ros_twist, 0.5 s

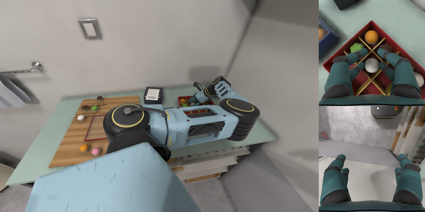R 484 -205 243, 0 0 -100, 0 100 0, 112, tips 19 -66 131, 19 66 131, -19 66 131, -19 -66 131. L 473 528 48, -27 47 -84, 86 51 0, 20, tips 19 19 130, 19 -17 129, -19 -23 131, -19 24 131. Base. Head 70 44. Camera 83 77 559, 25 67 -70, 94 -35 0

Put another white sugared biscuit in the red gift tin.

right_twist: {linear: {x: 0.000, y: 0.000, z: 0.000}, angular: {x: 0.00, y: 0.00, z: 0.00}}
right_gripper: {position: 0.112}
right_thumb: {thumb_x: 0.000, thumb_y: 0.000, thumb_z: 0.000}
right_index: {index_x: 0.000, index_y: 0.000, index_z: 0.000}
right_middle: {middle_x: 0.000, middle_y: 0.000, middle_z: 0.000}
right_ring: {ring_x: 0.000, ring_y: 0.000, ring_z: 0.000}
left_twist: {linear: {x: 0.000, y: -0.003, z: 0.007}, angular: {x: 0.00, y: 0.00, z: 0.00}}
left_gripper: {position: 0.037}
left_thumb: {thumb_x: 0.000, thumb_y: 0.010, thumb_z: 0.002}
left_index: {index_x: 0.000, index_y: -0.012, index_z: 0.003}
left_middle: {middle_x: 0.000, middle_y: -0.014, middle_z: 0.004}
left_ring: {ring_x: 0.000, ring_y: 0.014, ring_z: 0.003}
cmd_vel: {linear: {x: 0.000, y: 0.000}, angular: {z: 0.000}}
head: {pan: 0.00, tilt: 0.00}
